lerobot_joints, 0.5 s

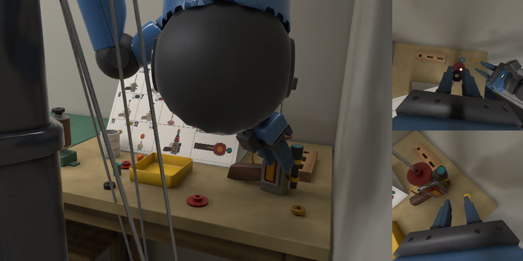R joints -42 -34 123 -30 -64 -126, 327 -130 116, 61 -5 -79, -9 -100 0, 31. L joints -32 8 126 13 -110 152, 418 -50 293, 21 -38 -90, -91 -41 -5, 25. Torso joints 841. Base. Camera -232 -508 356, 64 72 -27, 75 -66 2
{"right_j1.pos": -41.6, "right_j2.pos": -33.7, "right_j3.pos": 123.0, "right_j4.pos": -29.8, "right_j5.pos": -64.3, "right_j6.pos": -126.1, "right_grip.pos": 33, "left_j1.pos": -32.0, "left_j2.pos": 8.0, "left_j3.pos": 125.7, "left_j4.pos": 12.7, "left_j5.pos": -110.3, "left_j6.pos": 152.4, "left_grip.pos": 27, "t1.pos": 841.1, "forward.pos": 0.0, "left.pos": 0.0, "turn_left.pos": 0.0}

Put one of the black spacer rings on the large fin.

{"right_j1.pos": -41.7, "right_j2.pos": -33.8, "right_j3.pos": 123.0, "right_j4.pos": -29.9, "right_j5.pos": -64.3, "right_j6.pos": -125.9, "right_grip.pos": 33, "left_j1.pos": -33.0, "left_j2.pos": 5.3, "left_j3.pos": 126.6, "left_j4.pos": 12.4, "left_j5.pos": -108.0, "left_j6.pos": 159.4, "left_grip.pos": 0, "t1.pos": 841.1, "forward.pos": 0.0, "left.pos": 0.0, "turn_left.pos": 0.0}
